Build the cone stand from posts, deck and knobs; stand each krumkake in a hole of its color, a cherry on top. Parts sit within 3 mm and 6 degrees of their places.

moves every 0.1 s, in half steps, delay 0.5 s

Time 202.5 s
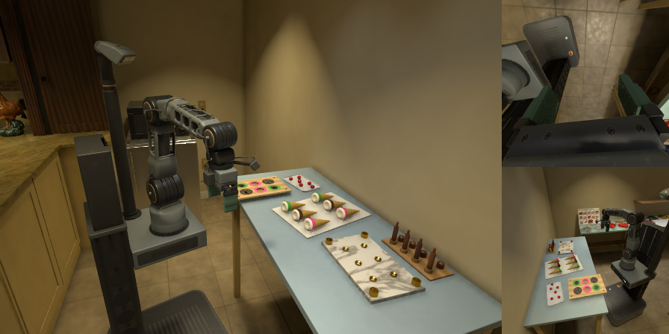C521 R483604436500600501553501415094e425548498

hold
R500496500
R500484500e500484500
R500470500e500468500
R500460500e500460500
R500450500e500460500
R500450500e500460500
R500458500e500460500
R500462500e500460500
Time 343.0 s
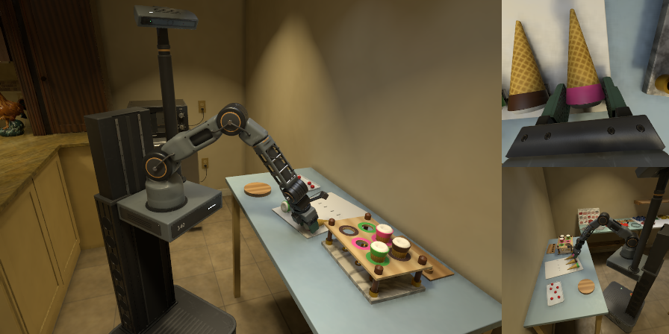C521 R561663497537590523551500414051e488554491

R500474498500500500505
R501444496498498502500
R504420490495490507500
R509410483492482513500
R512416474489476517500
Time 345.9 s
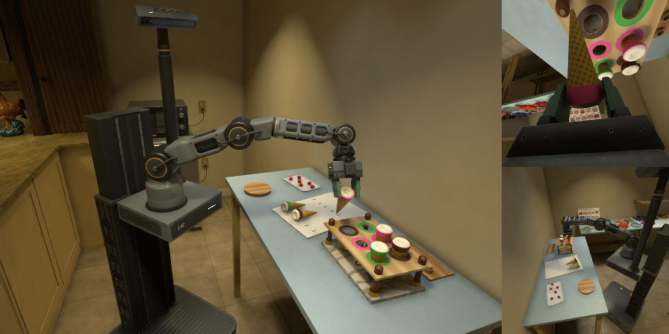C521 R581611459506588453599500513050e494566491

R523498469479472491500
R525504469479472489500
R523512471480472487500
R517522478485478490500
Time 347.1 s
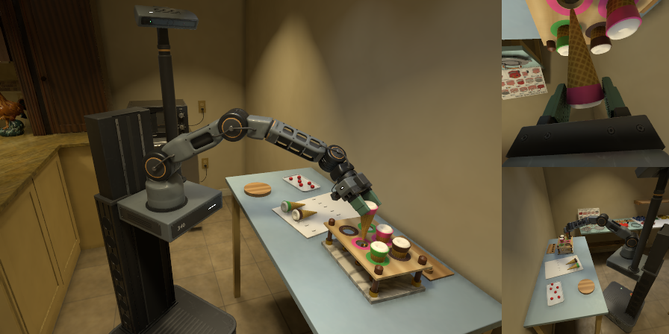C521 R594613442550560437578500562050e489558487

R498498498
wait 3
R502520502
R502542502
R502556502500500498500
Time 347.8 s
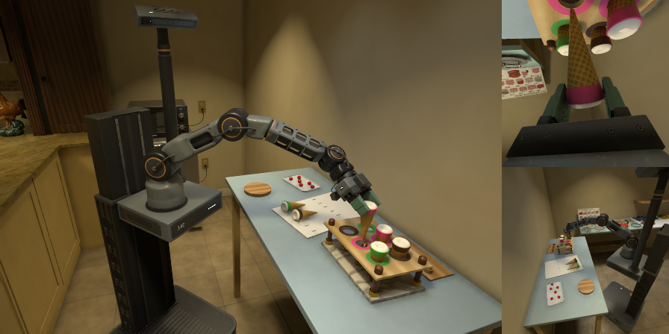C521 R594613442550560437578501562050e489557487

R500560502
R500560502
R500558500
R500548500
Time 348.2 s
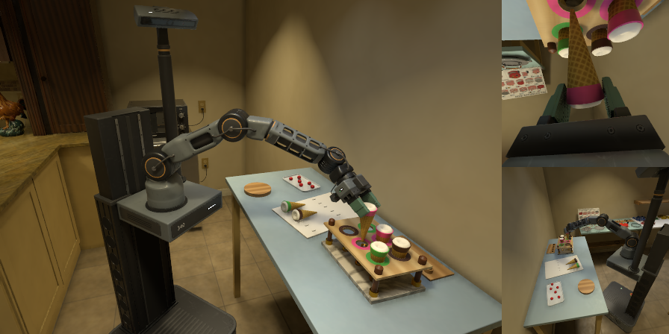C521 R594616442550560437578500562050e490558487

R500536500
R500524500
R500516500
R500508500
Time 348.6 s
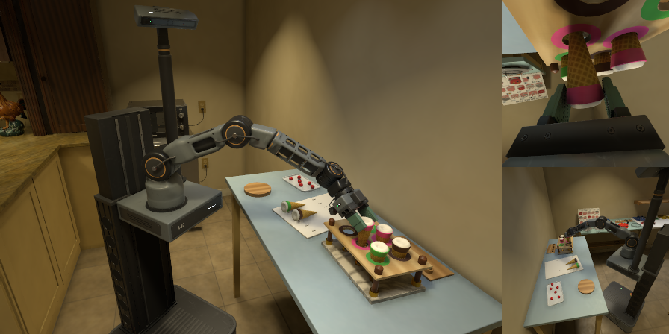C521 R594629442550559437578500562050e492563486

hold
hold
hold
R500500500500500500511
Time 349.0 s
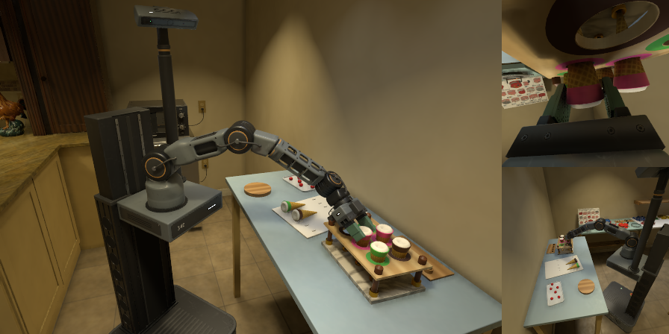C521 R594636442550559437578500562050e494568486

hold
hold
hold
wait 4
R500496500
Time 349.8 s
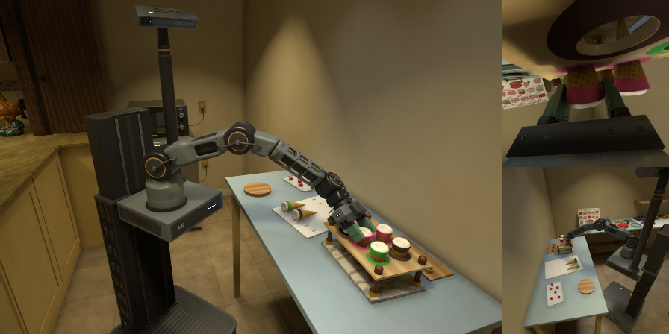C521 R594637442550559437578500562050e494569486

R500476500
R498458502500502502500
R489458508505508505500
R479470519513516508505
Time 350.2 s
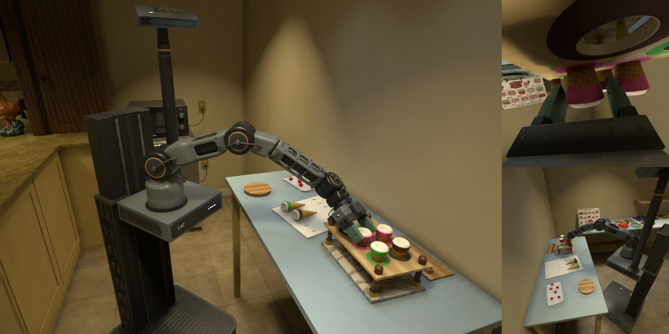C521 R594637442550559437578500562061e494569486

R469486528519522511500
R467494533520526513500
R464500535522528514500
R464502535523528512500
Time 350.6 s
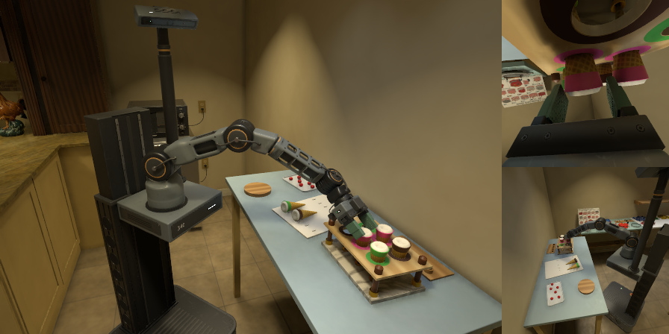C521 R594632443550560437579500562061e493566486

R464502535523528510500
R464504537525528508500
R466506537525528508500
R466508535523528506500
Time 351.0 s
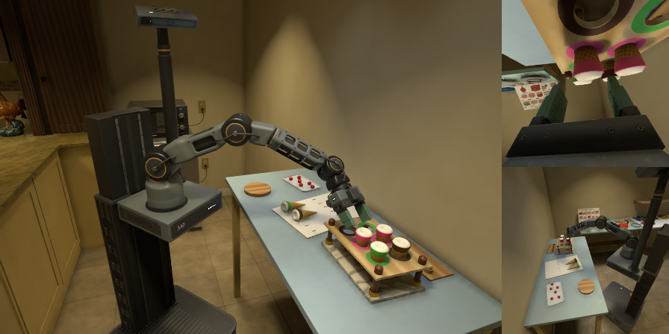C521 R588628448535570438587500549066e492562489

R468508536524528504500
R466506537526528504500
R466508539526528504500
R468508538526528502500
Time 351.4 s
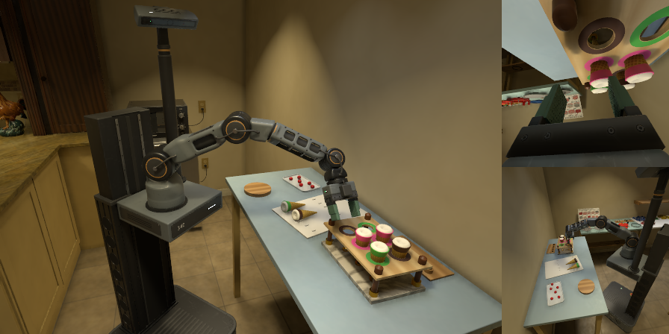C521 R580629456517583447596500529066e491560491

R470508538527528498500
R470508538525528498500
R470508538525528496500
R472510540525528496500
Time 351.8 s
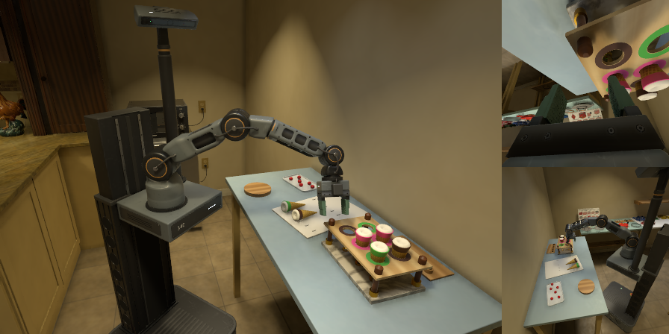C521 R572630465503592461600500508066e490558491

R472510538525526494500
R474510538526526492500
R472510538524528491500
R474510538524528491500
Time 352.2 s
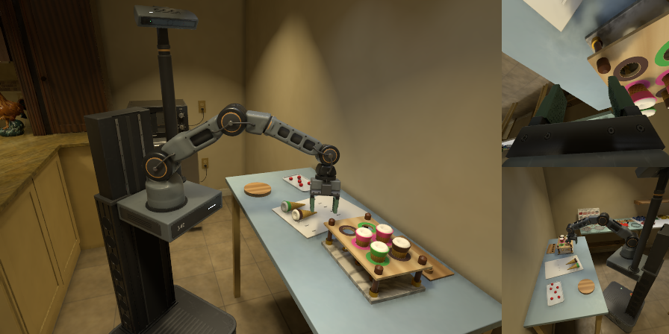C521 R565632473497598479599500486066e488554491

R476512541522526489500
R476512539522526487500
R476512539522528487500
R476512539521528485500
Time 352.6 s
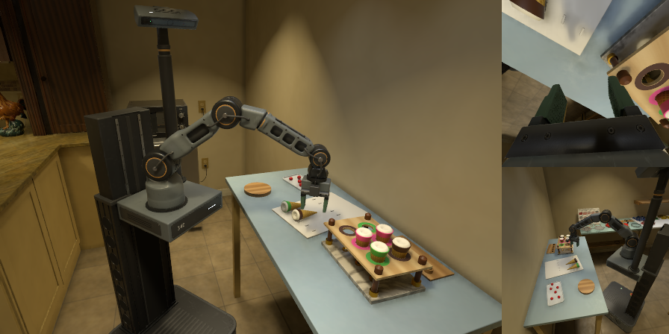C521 R559634482500600499594500465066e483547491

R477514541521526483500
R479516541519526483500
R480518539519526483500
R482520538517526482500
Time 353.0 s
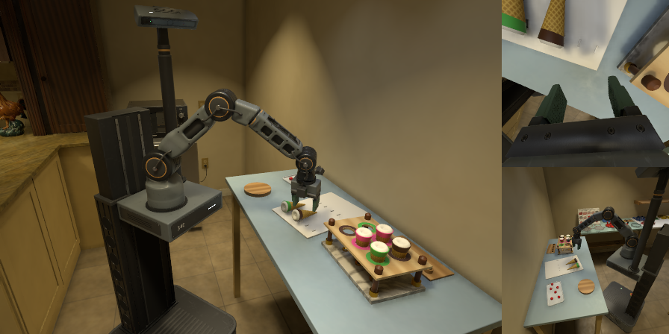C521 R553637491510598515584500446066e478541491

R486522536515524482500
R491524533513522484500
R498526526510518489500
R503528519505512493500
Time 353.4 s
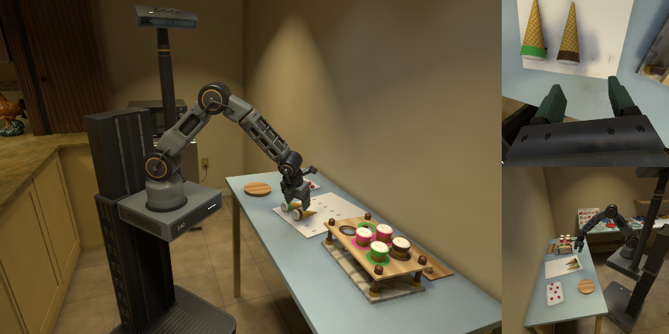C521 R548640500526593526571500429066e473536493

R502518510503506494500
hold
hold
hold
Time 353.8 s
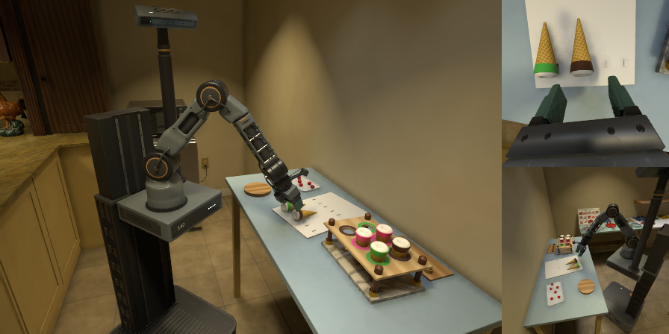C521 R545645508543585529556500417066e471535495

R502500500
hold
R506510503
R513528506
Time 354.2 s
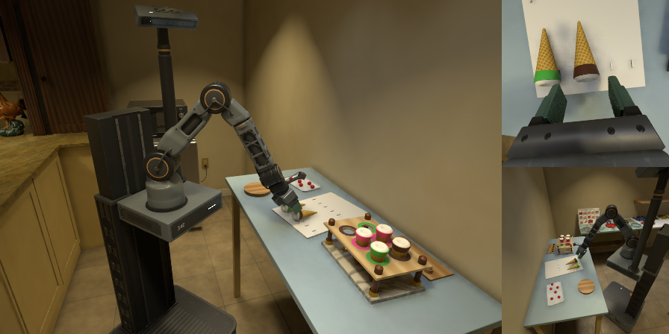C521 R545649510548583529551500414066e474537497

R521544509
R524550512
R521546511500500500495
R515534508
R509520505
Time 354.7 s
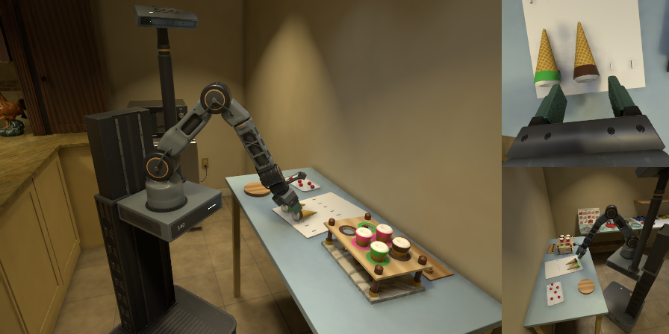C521 R546650510548583529551500414066e474538497

R504508503
hold
hold
R500500500500500500495
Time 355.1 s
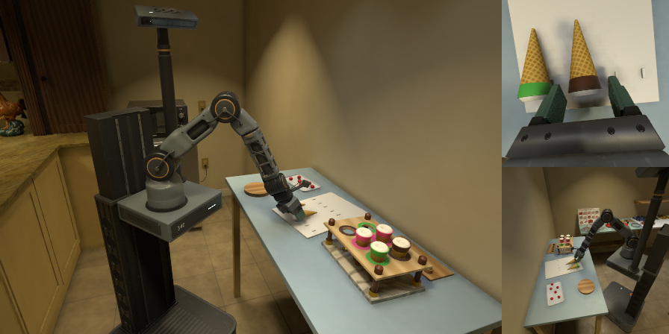C521 R550660513547583529551501414066e482546498

hold
R500500500500500500495
hold
R500500500500500500495
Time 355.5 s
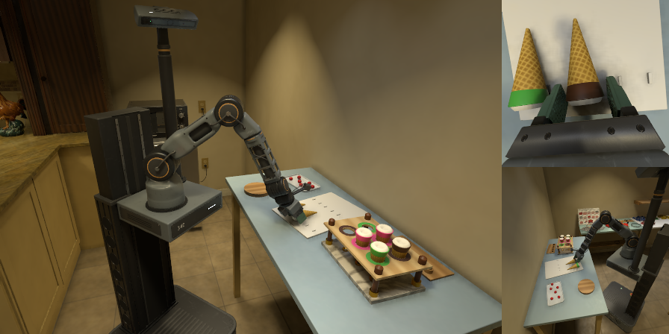C521 R552663514548583529552500414061e484548499

hold
R500500500500500500495
hold
hold
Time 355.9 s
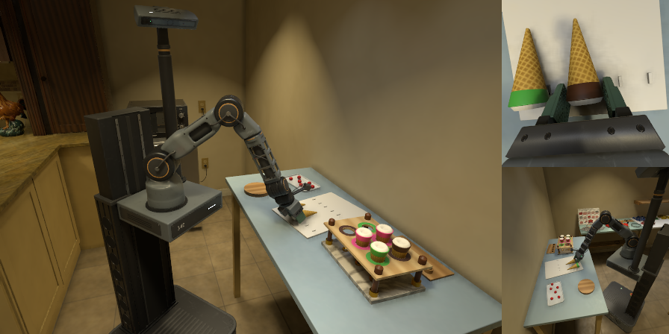C521 R552663514548583529552500414051e484548499

R500500500500500500505
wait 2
R500474500
R500448498500498500500
R501432494497494504500
R504430490495492507500
R508432487495488509500
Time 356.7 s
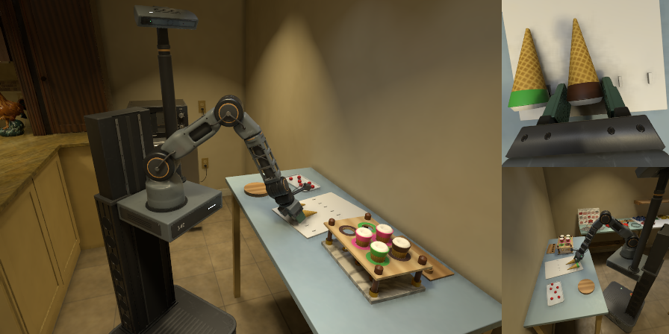C521 R552663514548583529552500414050e484548499

R511438483492486511500
R512440476488482514500
R515440470485476518500
R515446468483474520500
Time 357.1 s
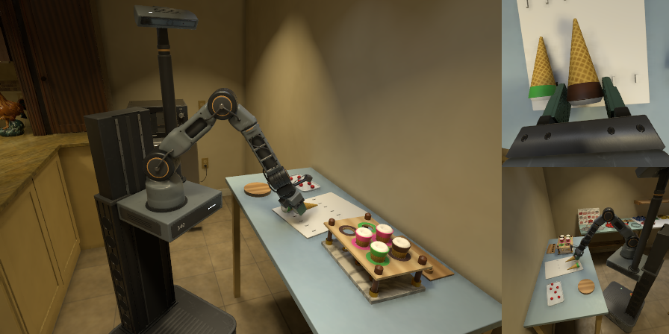C521 R552651513545584529554500416050e479542498

R517454466481474517500
R517460466481472517500
R517464466479472515500
R519468467480474513500
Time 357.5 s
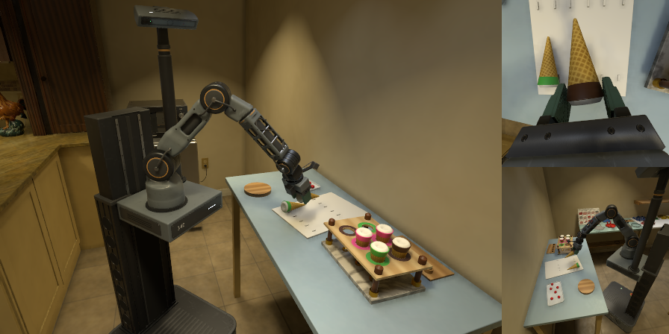C521 R555637509534590528564500424050e474537497

R519470467480474513500
R519472467478474513500
R519476467478474513500
R519478467478472511500
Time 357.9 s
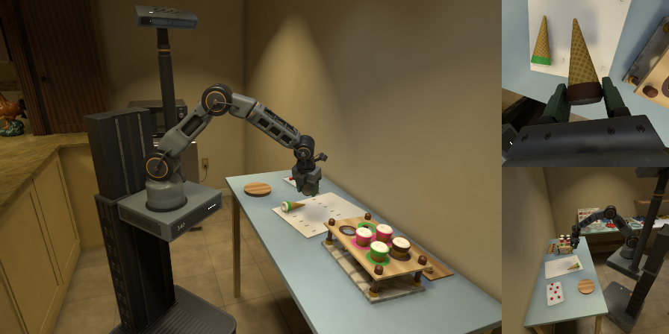C521 R559627501515597520579500439050e475538495

R522480465476472509500
R522480465475474506500
R521480467475474506500
R521482467477472505500
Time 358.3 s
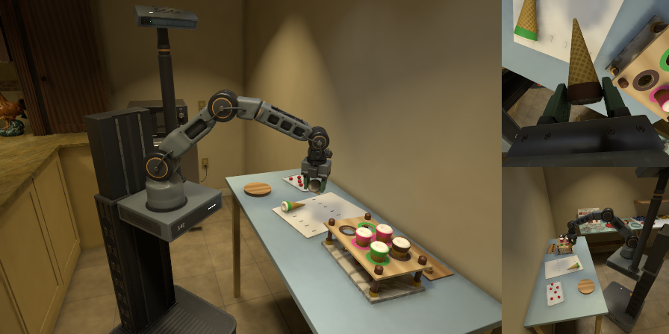C521 R563620494503600506590500456050e480543495

R524486465475472502500
R524486465475474502500
R524486465475474502500
R524488465474474500500
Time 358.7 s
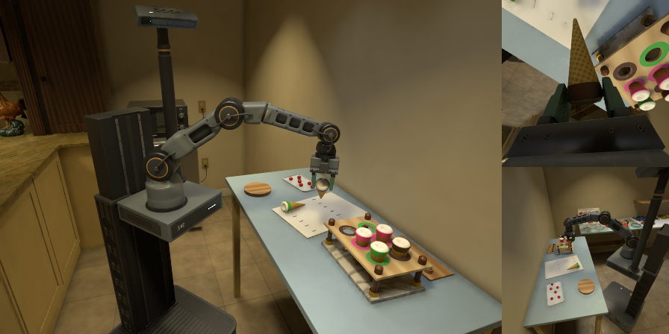C521 R568615486497599488597500476050e485550495

R525488467474472498500
R525490467476472496500
R526492465476474496500
R526494465475474494500
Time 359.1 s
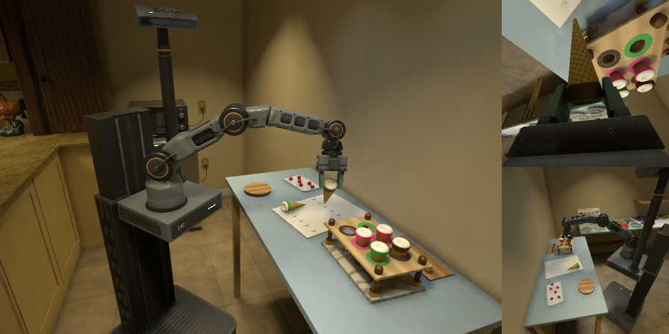C521 R573612478499595469600500497050e489555496

R525496467475472492500
R525500467477472492500
R527504468477474490500
R524514475481478491500
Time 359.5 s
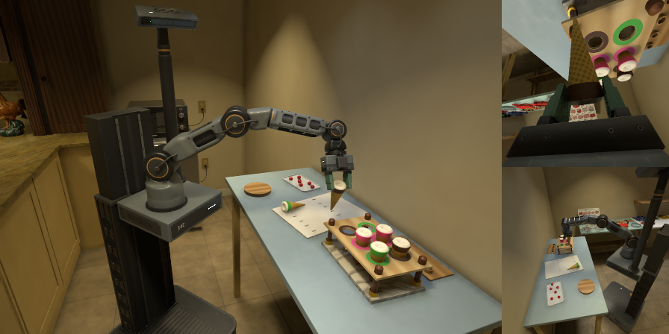C521 R579610471509588452598500518050e490557496

R515520482487484494500
R508516489492492497500
hold
hold
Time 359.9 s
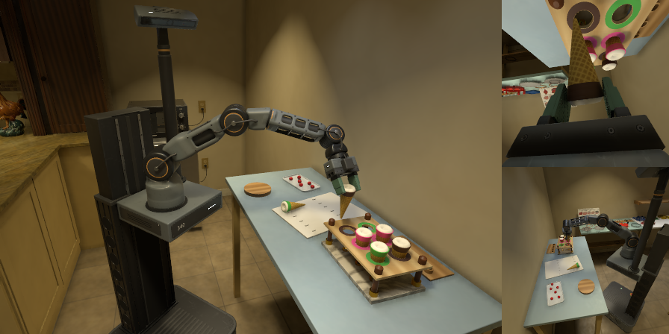C521 R585610463524577441592501539050e489556496

hold
R500520500500500498500
R502544502
R504558503
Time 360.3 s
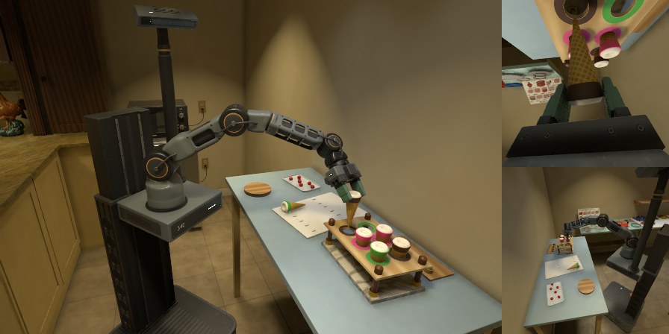C521 R588613460534570437588501548050e489555495

R502562502
R502562502
R500558500
R500544500
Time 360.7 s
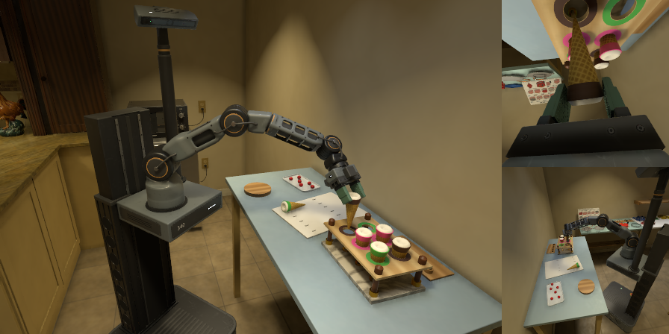C521 R588616460534570437588500548050e489556495

R500528500
R500518500
R500514500
R500508500
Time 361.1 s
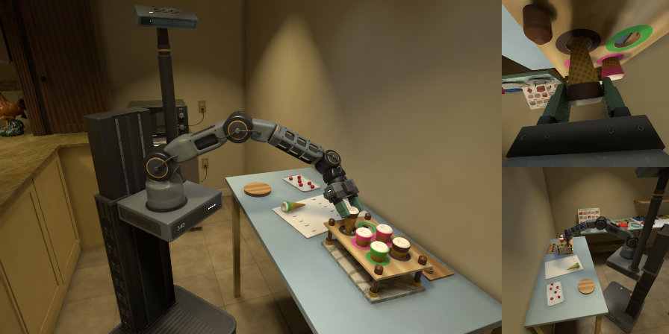C521 R588630461534570437588500547050e492562495

hold
R500500500
hold
R500500500500500500511
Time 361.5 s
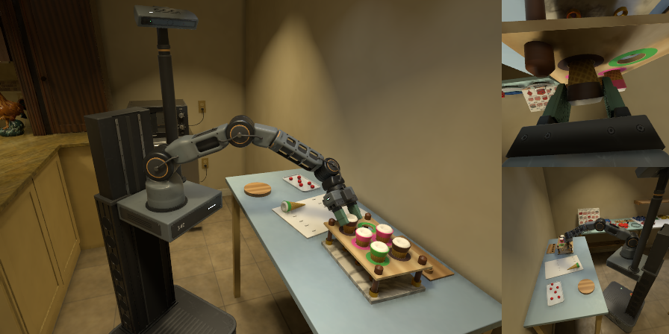C521 R588636461534570437588500548050e494565495

hold
hold
hold
hold
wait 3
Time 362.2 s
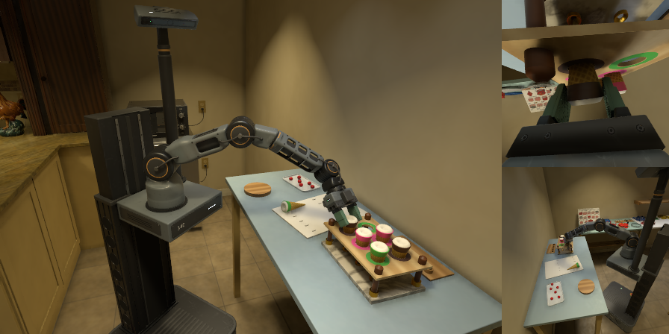C521 R588637461534570437588500548050e494566495

hold
hold
hold
hold
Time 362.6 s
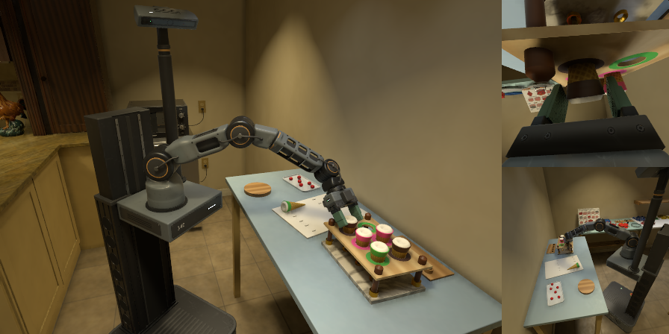C521 R588637461534570437588500548061e494566495

hold
R498476500
R496452501
R486446512508508503500
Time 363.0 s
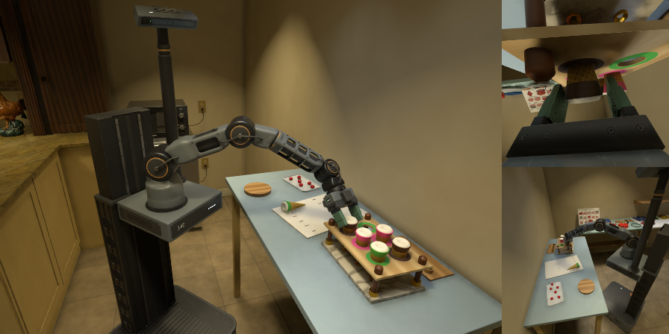C521 R588637461534570437588500548061e494566495

R476456523513516506505
R467472529519522509500
R460486536523526510500
R460494538523526508500
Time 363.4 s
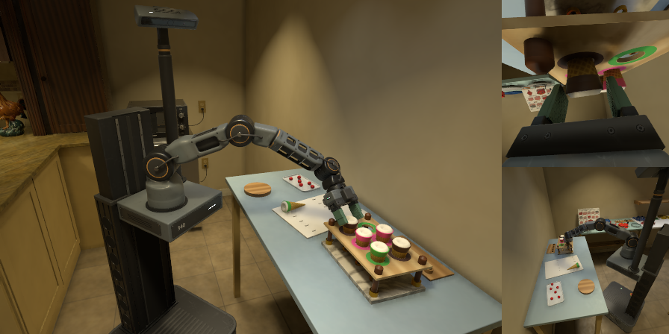C521 R588633461534570437588500548061e494565495

R462500539523526508500
R462504539523528506500
R462506539524528504500
R461504541526526504500
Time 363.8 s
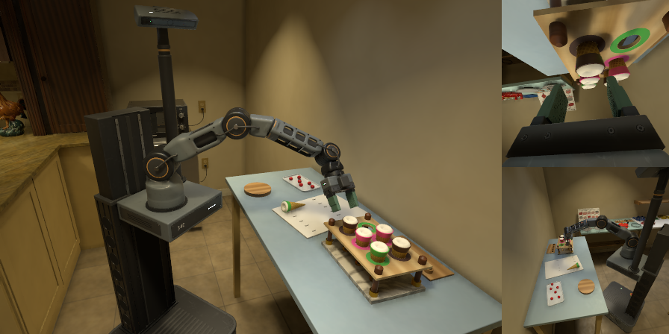C521 R582625466522578442593500536066e491559496

R461506541526526502500
R461508541524528500500
R463510541524528500500
R465510541524526500500
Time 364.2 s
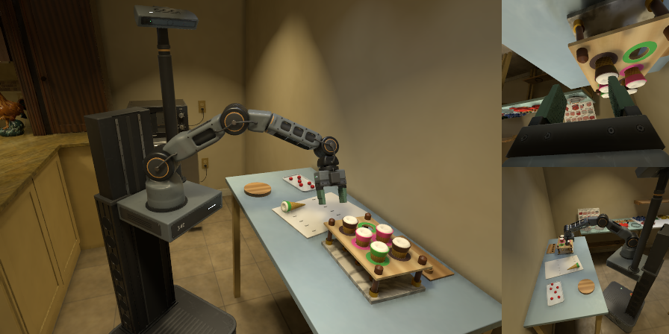C521 R573625475508588453599499515066e489555498

R466510539525526498500
R466510539525526496500
R465510541525526494500
R467512542523526493500
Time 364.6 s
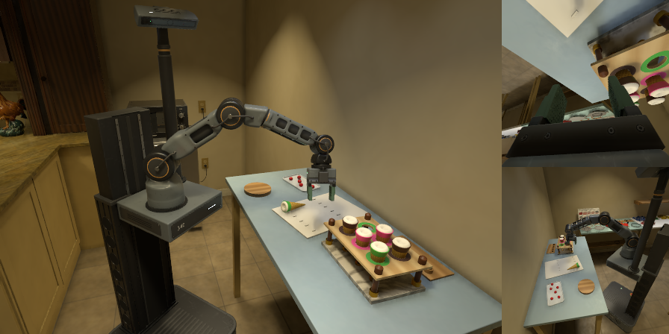C521 R565626484499595470600499494066e486550498

R468514540524526491500
R468514540524526491500
R469514542524526490500
R471514542522526487500
